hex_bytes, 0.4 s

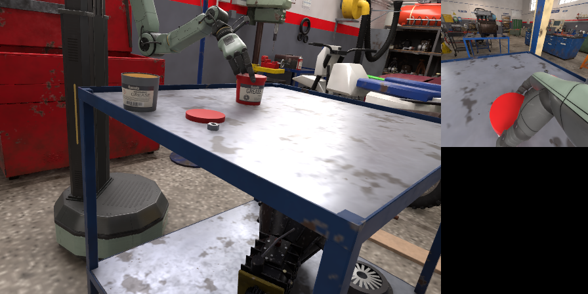R 119 115 1129, 54 84 1, 1 0 -100, 74, tips 20 -8 148, 20 117 150, 8 53 89, -13 48 80. Camera 1092, 3 33 94, 99 -10 0

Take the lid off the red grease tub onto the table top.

88F81170C8008008007F980C9B580181B65C7CD8008017AF8008017CC
